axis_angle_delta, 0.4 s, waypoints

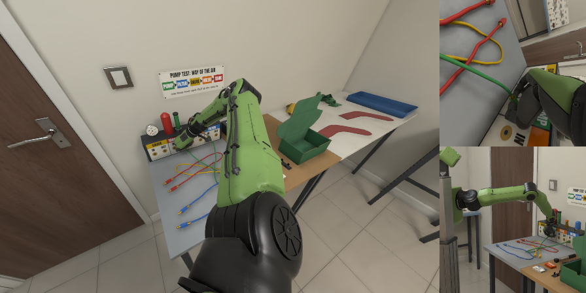R 491 -592 38, 33 -46 -83, 61 77 -18, 2, tips 19 35 105, 19 58 108, 7 45 63, -11 43 56. Base. Head -69 40. Camera 80 -79 572, 28 -71 -64, -93 -36 0

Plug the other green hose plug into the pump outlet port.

position: 0.1 0.0 -0.1; rotation: 0.53 -0.66 -0.53 0.7; gripper: 0.0; thumb: 0.0 0.6 -0.3; index: 0.1 -0.7 -0.3; middle: 0.0 0.0 0.1; ring: 0.0 0.0 0.0
base: 0.0 0.0 0.0
